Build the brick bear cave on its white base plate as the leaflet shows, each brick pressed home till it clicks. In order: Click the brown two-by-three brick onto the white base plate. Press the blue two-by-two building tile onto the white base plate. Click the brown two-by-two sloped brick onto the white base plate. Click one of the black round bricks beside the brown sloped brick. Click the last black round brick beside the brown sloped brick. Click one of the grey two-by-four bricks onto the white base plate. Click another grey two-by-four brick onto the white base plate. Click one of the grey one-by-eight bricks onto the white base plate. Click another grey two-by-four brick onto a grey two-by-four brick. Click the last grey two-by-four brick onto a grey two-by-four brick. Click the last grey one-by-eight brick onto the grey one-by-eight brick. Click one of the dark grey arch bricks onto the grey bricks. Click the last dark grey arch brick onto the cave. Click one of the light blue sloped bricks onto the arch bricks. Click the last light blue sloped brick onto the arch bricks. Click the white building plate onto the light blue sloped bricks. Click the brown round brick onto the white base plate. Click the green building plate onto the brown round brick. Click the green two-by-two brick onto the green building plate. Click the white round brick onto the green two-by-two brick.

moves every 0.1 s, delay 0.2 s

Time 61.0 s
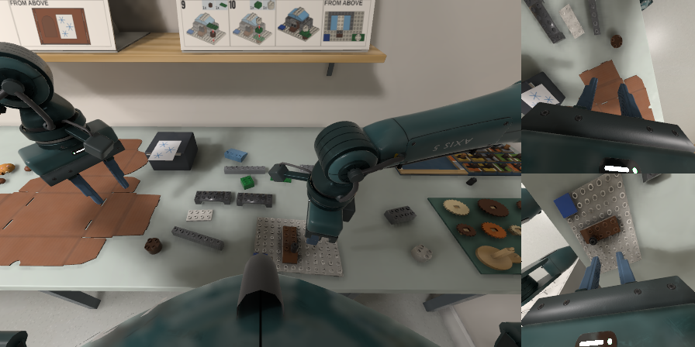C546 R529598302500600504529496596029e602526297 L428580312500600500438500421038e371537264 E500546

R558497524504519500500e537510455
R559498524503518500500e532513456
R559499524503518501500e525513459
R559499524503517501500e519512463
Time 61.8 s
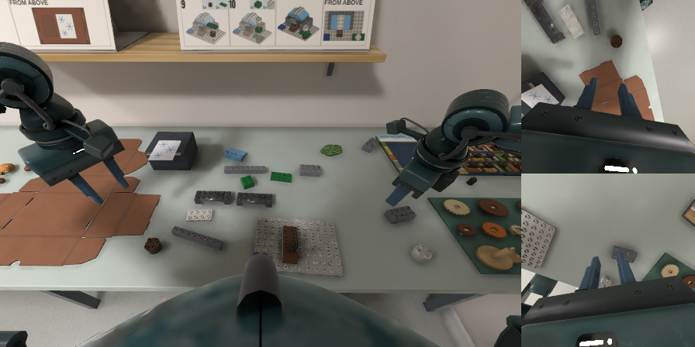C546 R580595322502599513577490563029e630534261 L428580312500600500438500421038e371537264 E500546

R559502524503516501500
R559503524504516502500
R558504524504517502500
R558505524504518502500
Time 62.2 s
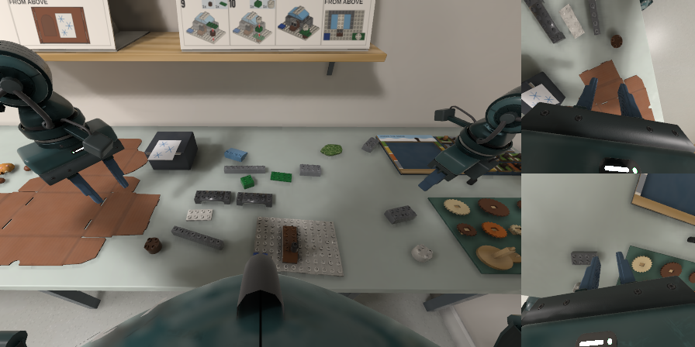C546 R605595332504598517590489543029e633537254 L428579312500600500438500421038e371537264 E500546

R558506525504518503500
R558507525505519503500e495496516
R557508524505521504500 Le500495499
R554509524506522504500
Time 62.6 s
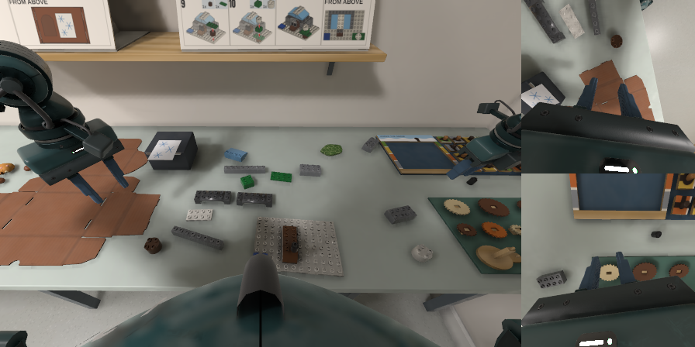C546 R631597342504598521598492518029e633538256 L428579312500600500438500421038e371537264 E500546

R545513520505520503500
R534515516504515503500
R520513511503509502500
R509511506502504500500
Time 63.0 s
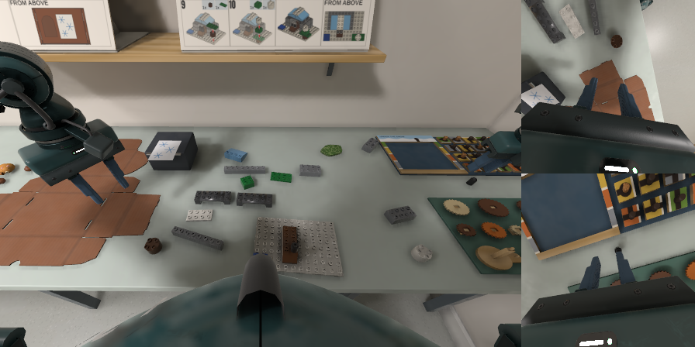C546 R654602351506596527599498487029e629537265 L428580312500600500438500421038e371536264 E500546

R503506503 L500500500
hold
R499500501500500500500
hold
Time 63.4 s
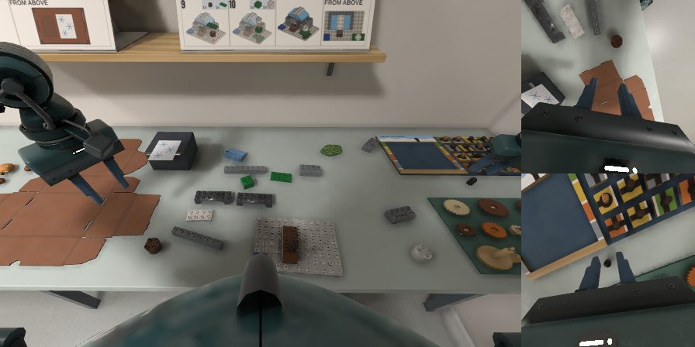C546 R660606354507596529598500478029e627540270 L428580312500600500438500421038e371536264 E500546

hold
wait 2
R498502497
R496504494
R495509493
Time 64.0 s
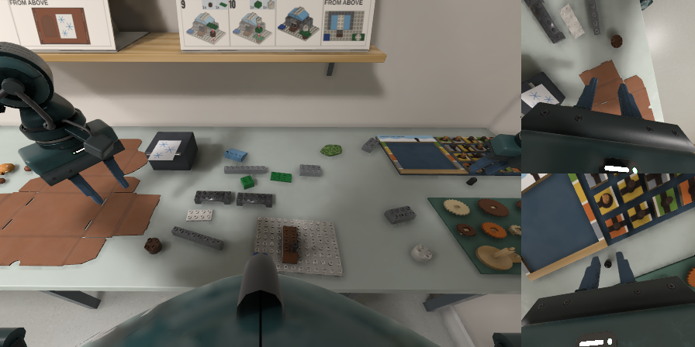C546 R659606354507596529598500478029e627540270 L428580312500600500438500421038e371536264 E500546

R495512493
R497514495
R499513498500501501500
R500510500
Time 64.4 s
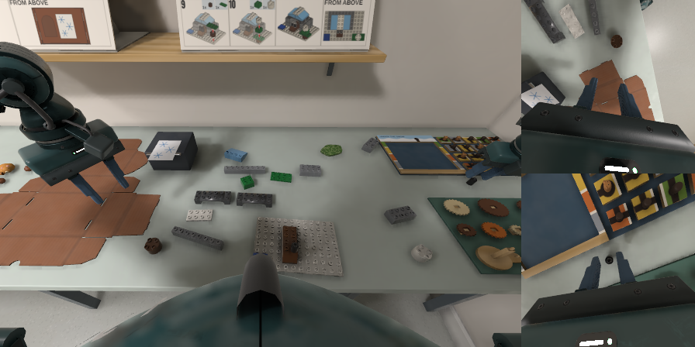C546 R657610351507596529598500478029e629540267 L428580312500600500438500421038e371536264 E500546

R500507500500500500500
R500503500
hold
hold
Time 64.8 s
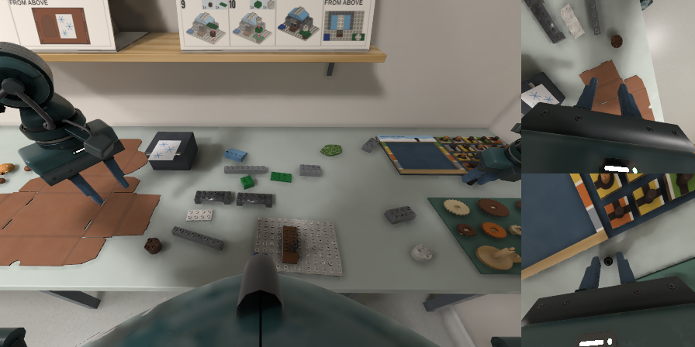C546 R657614351506596529597500478029e628542267 L428580312500600500438500421038e371536264 E500546

hold
R500500500500500500471
hold
hold
hold
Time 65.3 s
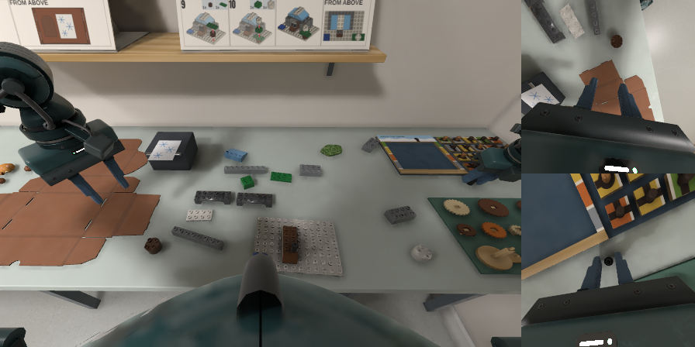C546 R657614351506596529597500478020e628542267 L428580312500600500438500421038e371536264 E500546

hold
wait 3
R500493500
R499484499500499500500
R491473497499495500500
